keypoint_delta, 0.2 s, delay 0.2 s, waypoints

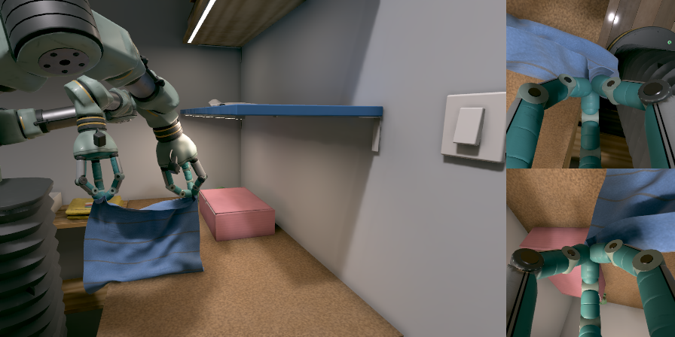R -150 188 752, 22 91 34, -92 8 39, 0, tips 0 -8 143, 7 3 143, -7 4 143. L -338 188 693, 18 96 -21, -46 -10 -88, 0, tips 0 10 143, 5 -4 142, -6 -4 143. Base. Camera 385, 0 17 99, 100 -1 0

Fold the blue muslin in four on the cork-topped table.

R489540530510498496494500503t500515491i479490484m521488484 L491539530495499493502501507t500485491i482512486m520511485 B501500500
